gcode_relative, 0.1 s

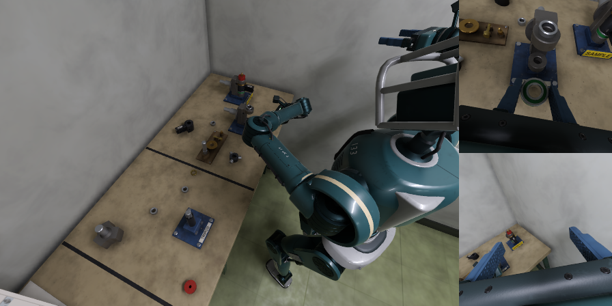R 317 -360 488, 95 -6 -29, -7 -100 -2, 110. L 536 -37 104, 65 28 -71, 39 -92 -1, 45. Base. Camera 36 536 819, 49 -35 -80, -58 -81 0

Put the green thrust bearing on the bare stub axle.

T2 G91 G1 X4.8 Y1.5 Z-2.2 A0.0 B0.0 C0.0 S35.2
